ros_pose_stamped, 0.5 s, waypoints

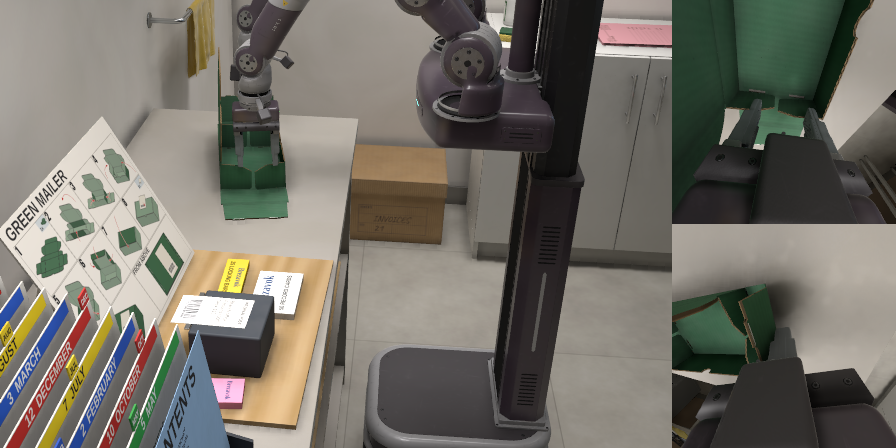R 548 -174 57, 5 26 -96, 20 -95 -25, 0. L 480 106 71, -2 -1 -100, -99 -17 2, 62. Base. Camera 205 1858 881, 5 -88 -48, -100 -7 2
right_pose: {position: {x: 0.5483, y: -0.1743, z: 0.0568}, orientation: {x: -0.986, y: -0.095, z: -0.037, w: 0.131}}
right_gripper: {position: 0.0000}
left_pose: {position: {x: 0.4803, y: 0.1061, z: 0.0712}, orientation: {x: 0.764, y: -0.645, z: -0.003, w: 0.012}}
left_gripper: {position: 0.0617}
base: {forward: 0.0000, left: 0.0000, turn_left: 0.000}

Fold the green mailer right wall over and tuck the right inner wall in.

right_pose: {position: {x: 0.5444, y: -0.1520, z: 0.0738}, orientation: {x: -0.990, y: -0.097, z: -0.038, w: 0.092}}
left_pose: {position: {x: 0.4770, y: 0.1061, z: 0.0601}, orientation: {x: 0.763, y: -0.646, z: -0.004, w: 0.022}}
left_gripper: {position: 0.0625}
base: {forward: 0.0001, left: -0.0001, turn_left: 0.000}
